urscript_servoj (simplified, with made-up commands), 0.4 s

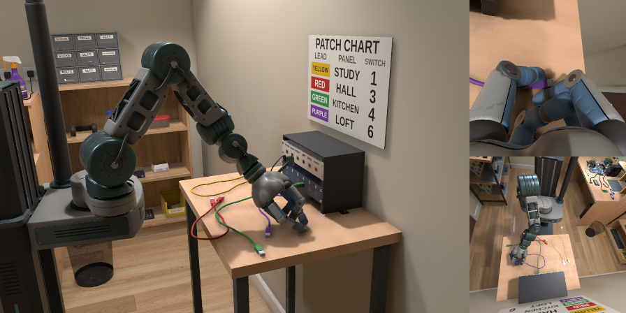R joints 71 -89 31 124 35 -4 137, 579 -202 872, 58 -40 -71, -57 -82 0, 17, tips 0 -18 157, -15 0 130, 0 18 157, 23 0 97. Torso joints 568. Base. Camera 233 -1149 1372, 18 94 -30, 98 -20 -4
servoj([1.2352, -1.5582, 0.5337, 2.1613, 0.6048, -0.0783, 2.3852])
rq_move(227)
set_thumb([0.000, -0.018, 0.157])
set_index([-0.015, 0.000, 0.130])
set_middle([0.000, 0.018, 0.157])
set_ring([0.023, 0.000, 0.097])
set_torso([0.568])
set_base([0.000, 0.000, 0.0000])

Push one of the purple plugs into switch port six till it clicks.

servoj([1.2705, -1.6053, 0.4957, 2.2440, 0.6122, -0.1071, 2.4197])
rq_move(228)
set_thumb([0.000, -0.017, 0.159])
set_index([-0.018, 0.000, 0.127])
set_ring([0.024, 0.000, 0.098])
set_base([0.000, 0.000, 0.0003])
